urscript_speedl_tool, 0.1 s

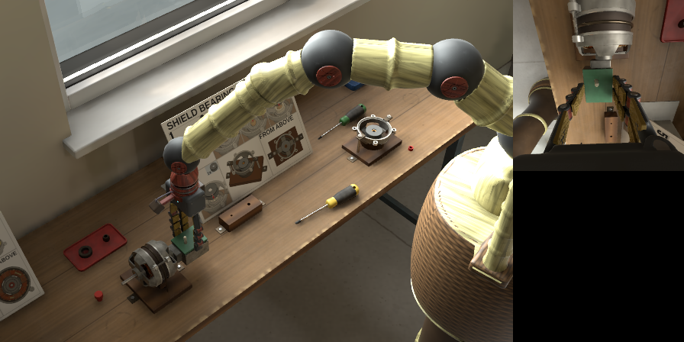R -165 1378 1143, -1 100 1, -67 -1 74, 55. Base. Camera 1493, 0 71 70, 100 0 0

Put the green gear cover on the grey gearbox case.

speedl(in_tool([0.002, 0.002, -0.032, 0.00, 0.00, 0.00]), a=5)
rq_move(167)
set_base([0.000, 0.000, 0.00])
